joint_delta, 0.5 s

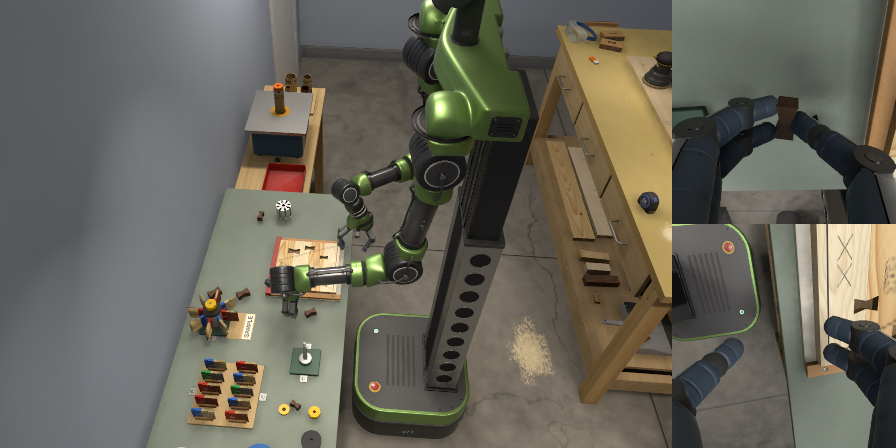R joints -31 -18 106 23 -111 33, 269 -55 93, 15 13 -98, 99 -2 15, 62, tips 0 -41 146, 12 38 146, -12 38 146. L joints 7 1 85 35 -97 73, 450 213 75, 1 5 -100, -19 -98 -5, 7, tips 0 12 145, 12 -12 146, -12 -13 146. Torso joints 817. Base. Camera 252 1235 1575, 4 -68 -73, -100 -7 1

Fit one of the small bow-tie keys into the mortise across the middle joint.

R500501500500500500501t500501499m500500500 L280475525521682740493t500492497i500507498m500507497 B500500500
